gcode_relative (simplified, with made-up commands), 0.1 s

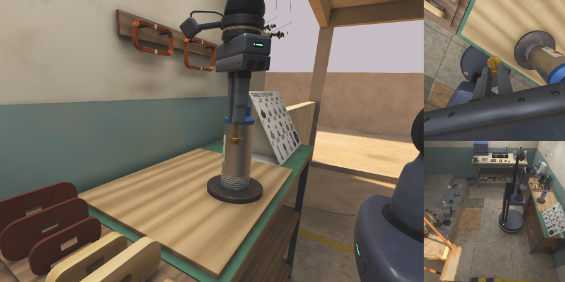R 399 146 233, -1 0 -100, 77 -64 0, 13. Base. Camera 237 497 281, 50 -83 -25, -85 -52 4

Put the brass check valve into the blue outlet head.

G91 G1 X6.6 Y-17.5 Z14.1 A0.0 B0.0 C0.0 S6.9
